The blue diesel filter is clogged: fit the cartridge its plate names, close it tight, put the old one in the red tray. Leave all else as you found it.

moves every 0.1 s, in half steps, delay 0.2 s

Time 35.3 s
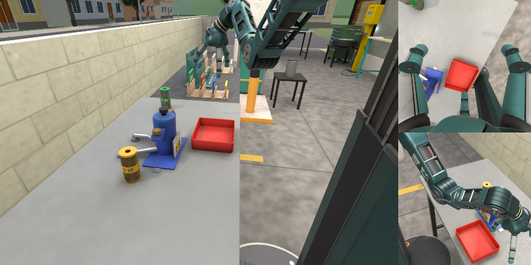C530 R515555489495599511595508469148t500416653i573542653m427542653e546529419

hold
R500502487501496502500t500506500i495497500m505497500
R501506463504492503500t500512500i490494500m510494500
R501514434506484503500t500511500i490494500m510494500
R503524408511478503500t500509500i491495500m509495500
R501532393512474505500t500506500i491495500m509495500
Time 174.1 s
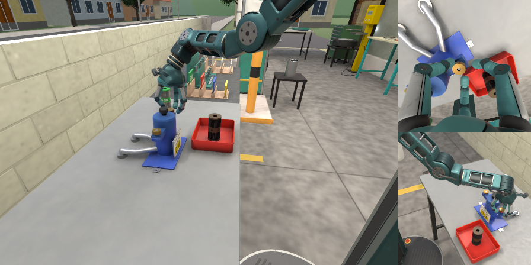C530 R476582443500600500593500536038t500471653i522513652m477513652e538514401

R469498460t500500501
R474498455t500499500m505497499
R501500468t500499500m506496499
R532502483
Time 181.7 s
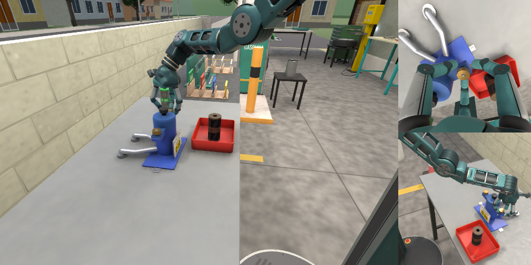C530 R471583441500600499593500536038t500475652i522513652m473516654e533509403

R546504493m502499499
R555502497m499500500
R536502512
R504498532
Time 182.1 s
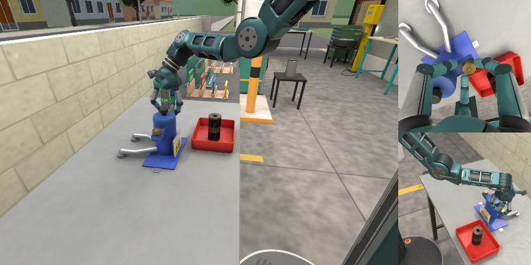C530 R475583437500600500593500536036t500474652i525515653m479512652e538516398

R482500546
R475502550t500505499
R473502526t500507499
R472500490t500504499
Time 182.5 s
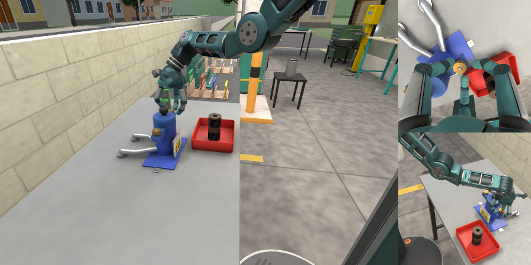C530 R476583442500600500593500536038t500470653i522513653m478513652e538514401

R471498463t500501500
R469498451t500499500
R486500453m504497499
R516502471m506497499
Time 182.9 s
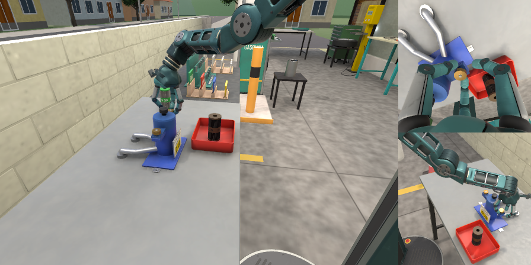C530 R472584442500600500593500536038t500476652i522513653m473516654e533509404

R543504488m503499500
R556504499m501500500
R547504516
R514498534i495497498
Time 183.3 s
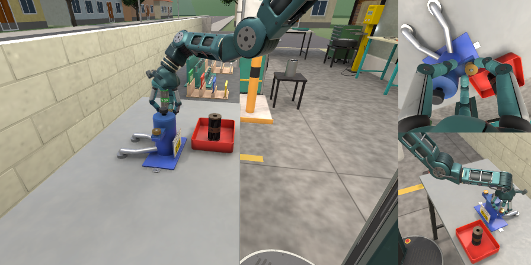C530 R474584437500600501593500537038t500475653i527516654m479512653e538516398

R490500544t500508498i499499500m499500500
R477500551t500507498
R483500543t500508497
Rt500506498
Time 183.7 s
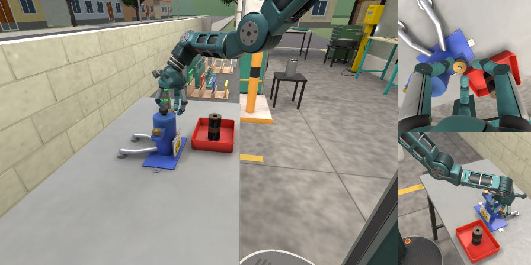C530 R476584441500600499593501537038t500469654i522513652m478513653e538514401

Rt500501500
R501496497t500498501
hold
hold
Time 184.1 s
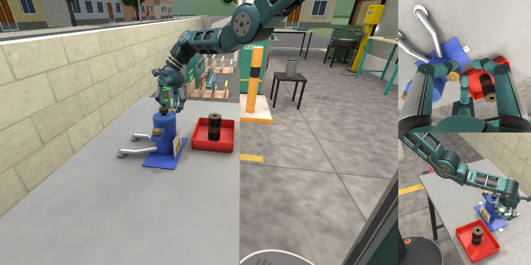C530 R475584446500600499593500536033t500476652i522513653m478513653e535509406

hold
hold
R489500488
R475498470
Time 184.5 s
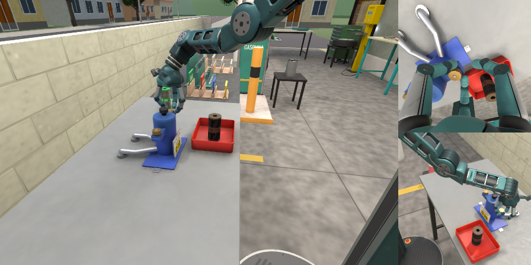C530 R474584446500600500593500536035t500474652i522513653m478513653e535509406

R468498458
R468500454
R490502460m506497498
R521504480500498500500m506497498
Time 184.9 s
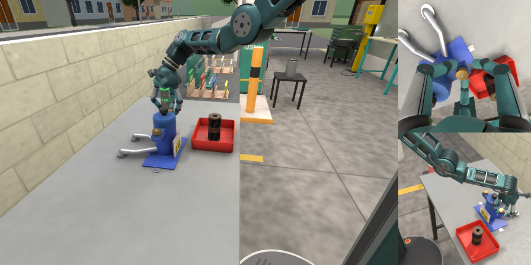C530 R472583441500600500593500536039t500474652i522513653m472516654e533509403

R530502504500484500500m502499499
R525502521499468498500i499499499
R519502519499454498500m499501500
R506498511500442500500m499501501
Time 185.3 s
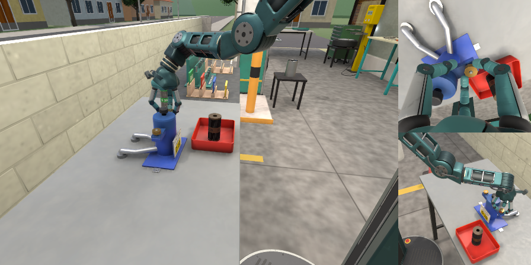C530 R472584438500600501590500543035t500474652i523513653m479512652e536514399

R499500503500448500500
R495500498
R496500497499492498500
hold
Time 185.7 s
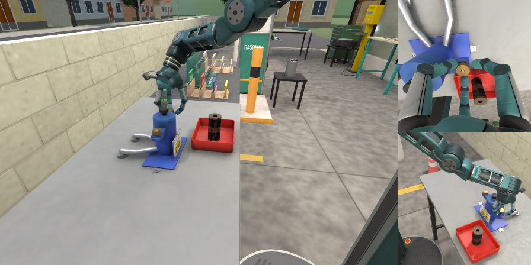C530 R474584440500600500570500572035t500474652i522513652m478513653e530503408

Rt500504500i496498500m505497500
hold
Rt500505500i496498500m505497500
Rt500502500i496498500m505497500
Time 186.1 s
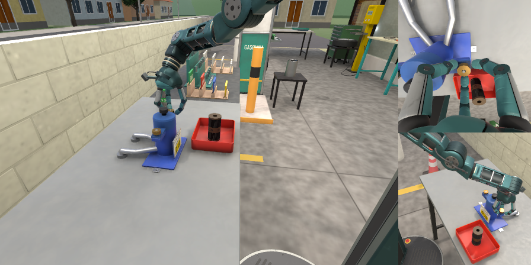C530 R474584440500600500569500572031t500477652i521512652m479512653e529500409

Rt500499500i496498500m505497500
Ri496498500m501500499
Rt500506498i493496497m509495496
Rt500520491i478487486m525486484
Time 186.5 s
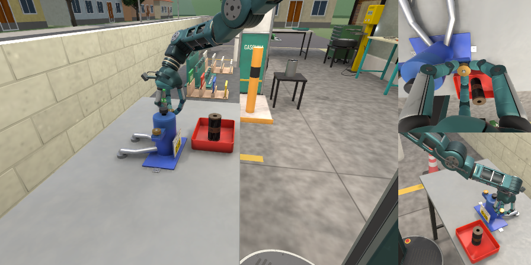C530 R474584440501600500569500572025t500478653i517510653m482510654e529500409

Rt500526486i471483478m532482477
Rt500524487
R500500500501514502500i472484480
R500500500501540502500
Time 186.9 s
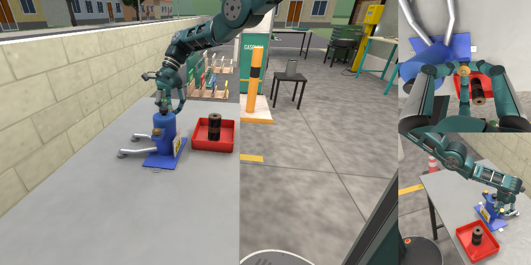C530 R474584440501600500569500572020t500480652i515509651m484509652e529500409

R500498500500562500500t500525486i471484479m532482476
R497498499500570500500t500528483i468482475m535480472
R497500499500570500500t500531481i465480471m538478468
R497498499501570502500t500533479i464480468m539478465
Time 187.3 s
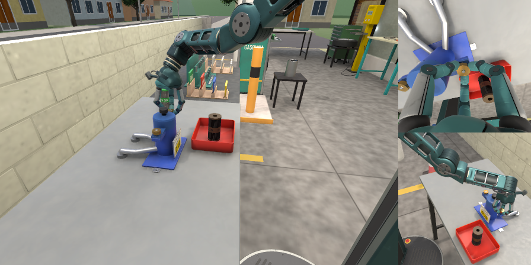C530 R474584440501600500587500548020t500480652i514508651m485509652e534509404

R496498500501570502500i464480469m539478466
R496498502500570500500
R495498503500556500500
R495498503503532501500
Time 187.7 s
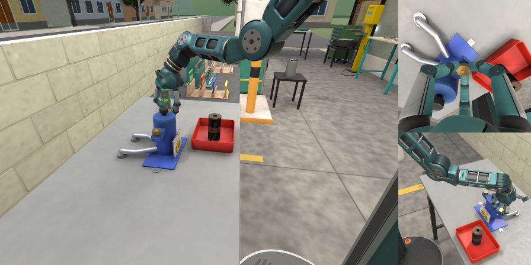C530 R475584440500600499600500503019t500480652i514508651m485509652e539517396

hold
hold
Rt500526485i472484479m531482477
Rt500509496i489494494m512493494
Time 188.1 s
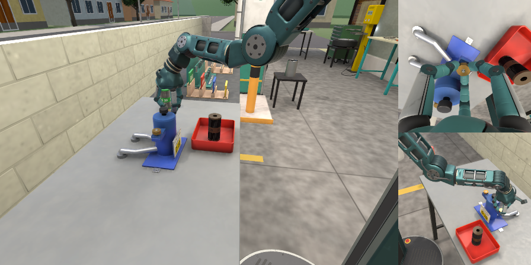C530 R475584439500600500599500485019t500480652i514508651m485509652e541520393

Rt500499500i500500501m500500501
Rt500499500i501501500m499500500
Rt500499500i501501500m499501500
Rt500499500i502501499m499500499
R496502500500502500500t500495500i506503500m496502499
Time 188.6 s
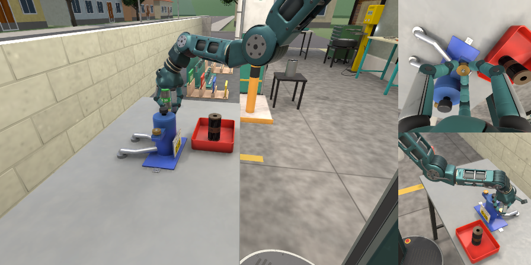C530 R475584440500600500599500484024t500477652i515509652m483510653e541520393

Rm495503499
Rt500498500i505503501
hold
R502498499
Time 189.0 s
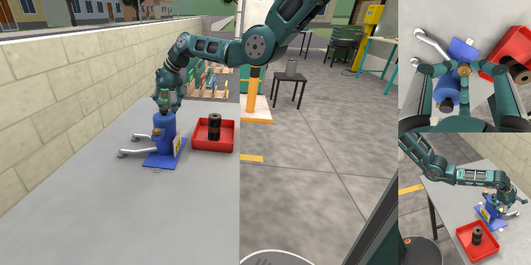C530 R474584440499600500599501483033t500473652i520511652m479512653e541520393

R502482499i501501500
R503464496504500503500m498501500
R508448493510498510500m499500500
R519440485516498521500t500497500i503502500m498501500
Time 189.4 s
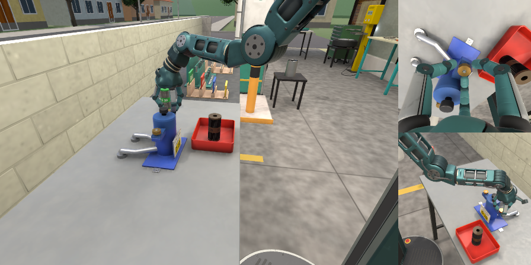C530 R474582440499600500599500483036t500474652i522513652m477513652e541520393

R536436474521498527500t500491500i508505500m494504500
R548440463522496529500t500486500i512507500m489506500
R553454460521496527500t500486500i512507500m488507500
R550470462520496524500
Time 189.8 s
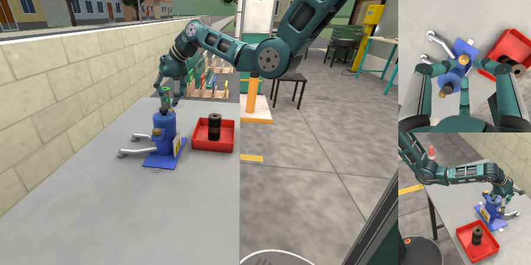C530 R477571437487599510598515485042t500470652i525515652m474515652e550527385

R537488471516498517500t500496500
R525500482510498510500
R511504492
R504504498501500502500
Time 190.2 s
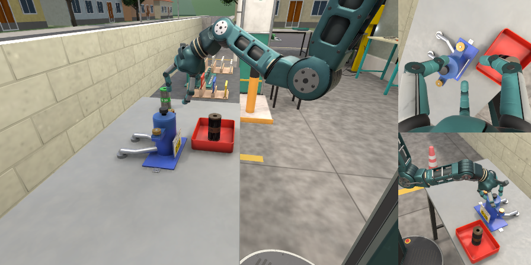C530 R486563430470593523594533491069t500457653i537521652m463521652e566534371

R498500501
hold
hold
hold
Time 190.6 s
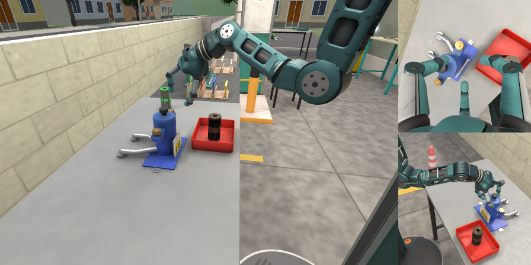C530 R488564429468591525593535491070t500457653i537521652m463522652e568534369

R502498499
R501498497
hold
hold
hold
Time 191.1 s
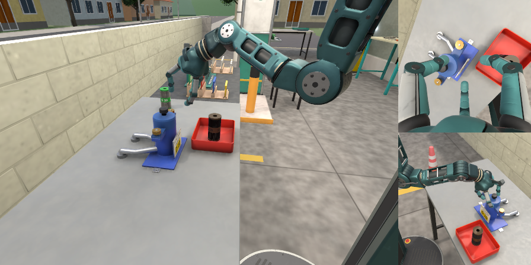C530 R488563429468591525593535492070t500457653i537521652m463522652e568534369

hold
hold
hold
hold
